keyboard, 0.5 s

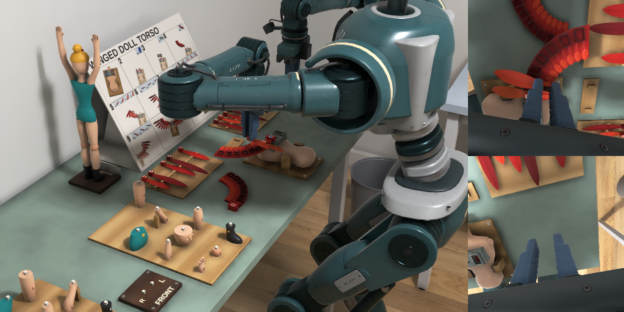R 160 770 1712, 0 100 0, 48 0 88, 22. L 43 799 1477, 0 100 0, -72 0 70, 11. Base. Camera 909, 0 50 86, 100 -1 0

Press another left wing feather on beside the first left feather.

L> d19 f8 s7 e1 x3
